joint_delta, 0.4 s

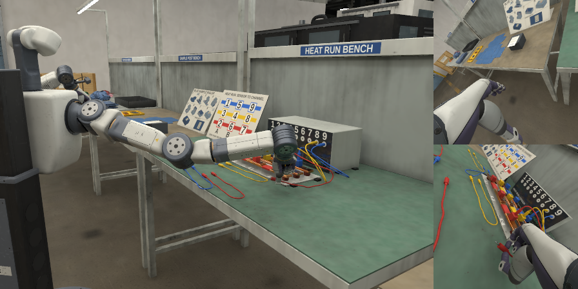R joints 138 114 -80 34 78 -94 -78, 122 -854 850, 12 -1 -99, 99 -5 12, 1, tips 17 35 106, 18 58 107, 7 44 67, -10 41 59, -22 41 54. L joints 88 36 -65 105 60 -97 60, 582 128 1003, 0 0 -100, -100 0 0, 96, tips 15 12 123, 21 -106 124, 4 -106 125, -13 -107 122, -28 -104 102. Torso joints 569. Base. Camera -1006 -824 1252, 96 16 -23, 16 -99 0

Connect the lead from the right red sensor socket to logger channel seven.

R489493537461481541690499t500502499i500498499m500500501r500501500l500500500
